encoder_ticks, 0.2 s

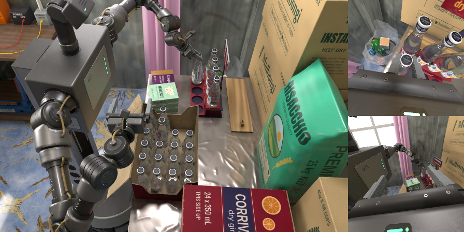R joints 44 55 -5 140 -43 37 -82, 328 -158 552, -11 99 -7, 99 12 11, 110. L joints 95 84 -117 124 -39 -50 -46, 485 534 223, 67 29 -68, 41 -91 1, 29. Torso joints 802. Base. Camera 585 -768 1279, -11 62 -78, 98 20 1
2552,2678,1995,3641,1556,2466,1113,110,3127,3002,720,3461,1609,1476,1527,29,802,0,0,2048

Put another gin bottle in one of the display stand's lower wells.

2549,2680,1997,3641,1557,2467,1113,110,3115,2996,715,3458,1631,1464,1515,0,802,0,0,2048
